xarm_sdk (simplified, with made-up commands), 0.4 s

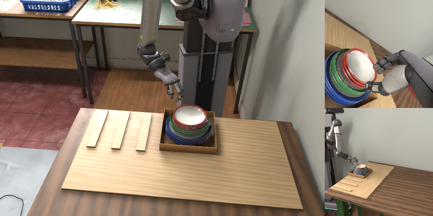R 371 -259 149, 29 17 -94, 82 47 34, 28, tips 12 19 105, 20 60 105, 5 60 105, -8 34 55. Base. Camera 1228 -450 796, -77 13 -62, 16 99 1
arm.set_servo_cartesian([371.3, -259.1, 149.4, 160.4, 0.0, 120.0])
arm.set_gripper_position(298)
arm.move_thumb(12.3, 18.8, 104.7)
arm.move_index(19.6, 59.8, 105.2)
arm.move_middle(5.1, 59.5, 105.3)
arm.move_ring(-8.3, 33.7, 55.1)
base.move(0.0, 0.0, 0.0)

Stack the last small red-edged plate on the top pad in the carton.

arm.set_servo_cartesian([379.9, -308.1, 190.4, 160.4, 0.0, 120.0])
arm.set_gripper_position(317)
arm.move_thumb(12.4, 17.9, 104.6)
arm.move_index(19.5, 60.6, 105.2)
arm.move_middle(5.0, 60.2, 105.3)
arm.move_ring(-8.3, 33.9, 55.0)
